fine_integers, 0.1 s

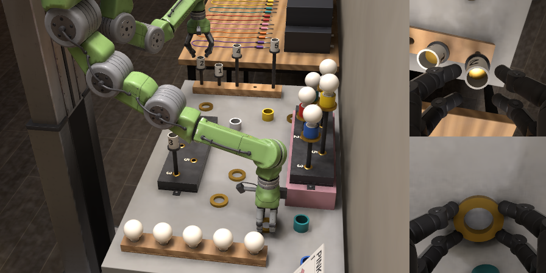R 598 -246 14, 0 0 -100, 0 100 0, 42, tips 19 -28 146, 18 30 146, -18 28 146, -18 -26 146. L 250 543 177, 1 -1 -100, -98 -18 0, 36, tips 19 26 146, 18 -26 147, -18 -26 147, -18 25 147. Base. Camera 679 -1436 1121, -17 81 -56, 98 18 -4
59798,-24625,1434,6,31389,25,4192,1872,-2775,14647,1842,3016,14609,-1842,2830,14621,-1842,-2609,14603,24990,54305,17729,24113,-20114,130,3554,1868,2572,14641,1842,-2582,14657,-1842,-2571,14656,-1842,2547,14663,0,0,0

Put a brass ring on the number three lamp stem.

59529,-24706,1661,6,31440,-2,2670,1849,-1714,14380,1842,1392,14242,-1842,1254,14230,-1842,-1290,14245,25026,54273,17743,24115,-20115,119,3545,1794,2600,14618,1842,-2635,14648,-1842,-2573,14662,-1842,2538,14668,-1,-3,0
